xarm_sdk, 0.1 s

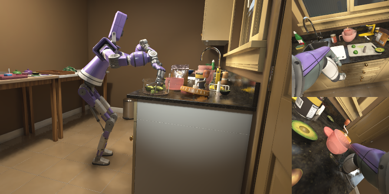R 526 -603 950, -11 -27 -96, 54 -82 17, 0, tips 14 40 124, 21 50 125, 4 48 125, -13 46 121. L 490 109 1112, -5 -42 -91, -99 12 -1, 15, tips 15 -26 124, 15 -68 125, 6 -43 74, -10 -40 66. Base. Camera 417 -1944 1099, 1 98 -19, 100 -1 4
right.set_servo_cartesian([526.4, -602.9, 949.6, 169.9, 13.9, 30.9])
right.set_gripper_position(0)
right.move_thumb(14.4, 40.4, 124.2)
right.move_index(21.4, 49.6, 125.3)
right.move_middle(3.8, 48.3, 125.3)
right.move_ring(-12.6, 45.8, 121.5)
left.set_servo_cartesian([489.7, 109.0, 1111.6, -179.6, -24.9, -97.2])
left.set_gripper_position(137)
left.move_thumb(15.2, -25.5, 124.0)
left.move_index(14.7, -68.4, 125.3)
left.move_middle(6.1, -43.4, 74.4)
left.move_ring(-9.9, -40.3, 66.4)
base.move(0.0, 0.0, 0.0)

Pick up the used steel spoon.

right.set_servo_cartesian([526.4, -602.9, 941.6, 169.9, 13.8, 30.9])
right.move_thumb(15.3, 44.4, 123.4)
right.move_index(20.7, 44.9, 123.5)
right.move_middle(3.9, 47.3, 124.8)
right.move_ring(-12.5, 46.2, 121.3)
left.set_servo_cartesian([489.5, 109.1, 1111.3, -179.6, -24.9, -97.2])
left.set_gripper_position(134)
left.move_thumb(15.2, -25.7, 124.0)
left.move_index(15.4, -68.3, 125.2)
left.move_middle(6.0, -43.3, 74.8)
left.move_ring(-9.9, -39.5, 65.9)
